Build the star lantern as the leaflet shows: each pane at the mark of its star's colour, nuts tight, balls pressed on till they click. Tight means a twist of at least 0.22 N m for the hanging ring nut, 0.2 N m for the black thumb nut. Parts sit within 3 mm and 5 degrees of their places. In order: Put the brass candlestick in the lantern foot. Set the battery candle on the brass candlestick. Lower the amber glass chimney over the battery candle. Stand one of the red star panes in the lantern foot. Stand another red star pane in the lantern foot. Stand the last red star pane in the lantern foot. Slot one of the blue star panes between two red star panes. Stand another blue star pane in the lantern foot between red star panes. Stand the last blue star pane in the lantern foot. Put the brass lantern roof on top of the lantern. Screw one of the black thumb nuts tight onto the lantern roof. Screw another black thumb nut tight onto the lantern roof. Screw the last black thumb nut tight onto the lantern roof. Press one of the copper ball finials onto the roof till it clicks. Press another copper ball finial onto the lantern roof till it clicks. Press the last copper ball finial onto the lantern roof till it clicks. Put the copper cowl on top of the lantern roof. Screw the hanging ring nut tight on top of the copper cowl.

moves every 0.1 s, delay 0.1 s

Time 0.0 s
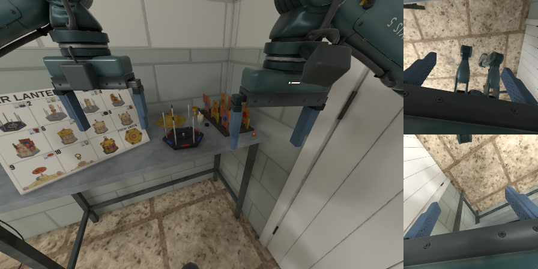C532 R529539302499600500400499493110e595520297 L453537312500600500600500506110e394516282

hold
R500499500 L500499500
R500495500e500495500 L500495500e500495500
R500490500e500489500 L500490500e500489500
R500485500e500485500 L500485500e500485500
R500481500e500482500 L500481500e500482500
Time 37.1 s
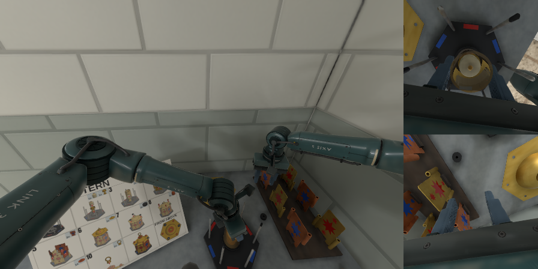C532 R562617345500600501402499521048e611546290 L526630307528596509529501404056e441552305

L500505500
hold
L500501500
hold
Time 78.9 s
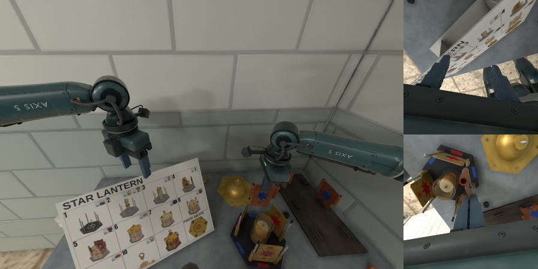C532 R553605327500600500511500599001e616550284 L453576319499600500588501453068e389522280

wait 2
R500500501
R500502501e498497502
R500504501
R500505501
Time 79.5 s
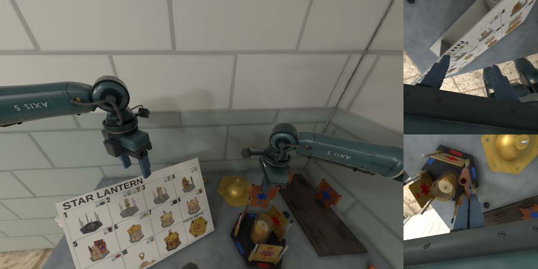C532 R553606327500600500511500599001e616550284 L453576319499600500588501453068e389522280

R500505500
R500505500
R499505500
R499505500
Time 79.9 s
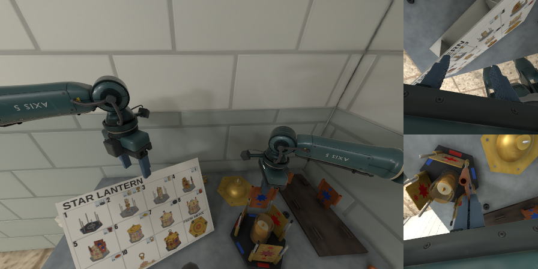C532 R553608327500600500511500599001e616550284 L453576319499600500588501453068e389522281

R500504500
R500504500
R500503500
hold
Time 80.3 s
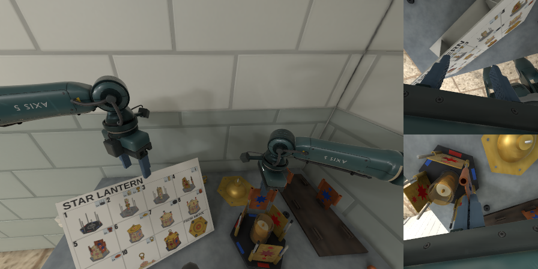C532 R553611327500600500511500599001e615551284 L453576319499600500588501453068e389522281

R500500500
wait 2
R500511500499499500500
R500523499
R500530499
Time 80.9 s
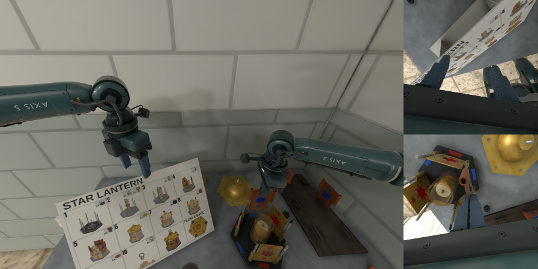C532 R553613327500600500511500599001e615552285 L453576319499600500588501453068e390522281

R500530499
R500524499
R500515499
R500508499
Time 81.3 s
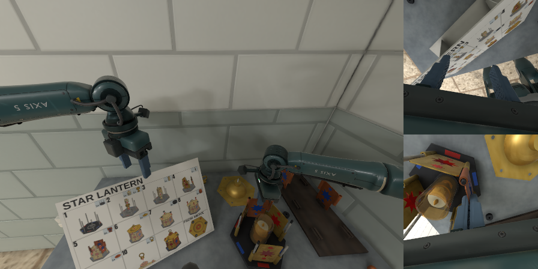C532 R553625327500600500511500599001e614557285 L453576319499600500588501453068e389522280

hold
hold
R499500500500499500517
hold
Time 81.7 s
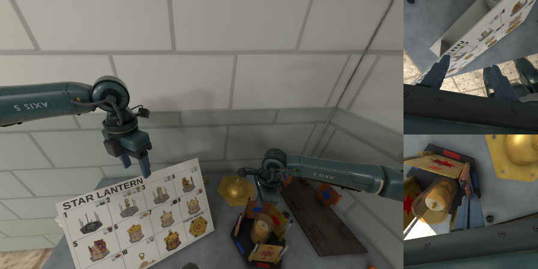C532 R553627327500600500511500599001e614557285 L453576319499600500588501453068e389522280

hold
hold
R501498500
R501489500
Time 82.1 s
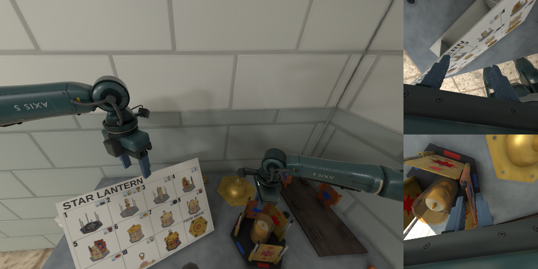C532 R553627327500600500510500600018e614558285 L453576319499600500588501453068e389522281

R501478502500502500500
R507467507500507500500
R516464514500513499503
R527475524500521499500
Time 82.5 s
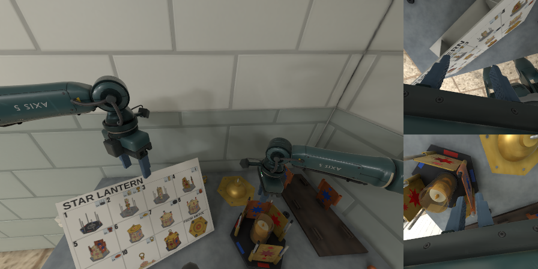C532 R556616329500600500517500599018e615554284 L453576319499600500588501453068e390522281

R536488533500529500500e503492497
R541496537500533500500e501493500
R542499537500534500504e499497502
R542500538500534499500
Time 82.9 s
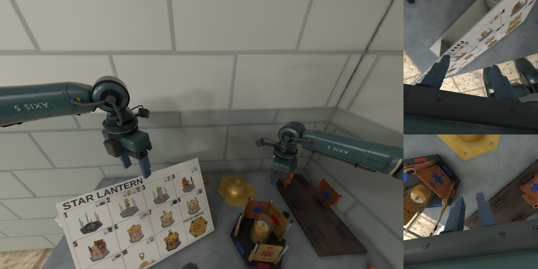C532 R571611343500600500557501582025e617550283 L453576319499600500588501453068e389521281

R542500538501534499500
R542501537501534499500
R542501537501533499504
R540500536500532499500
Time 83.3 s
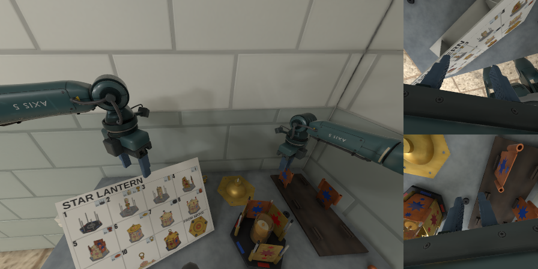C532 R590610359499600499590501543029e614550287 L453575319499600500588501453068e389522280

R536501533501529499500
R525507523501520499500
R513513512501510499500
R504511504
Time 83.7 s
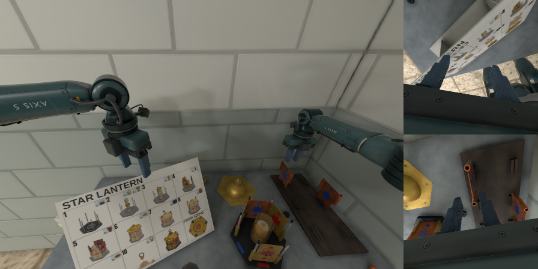C532 R603612370499600499600501508029e605551295 L453575319499600500588501453068e390522280

R501504501500501499500
hold
hold
hold
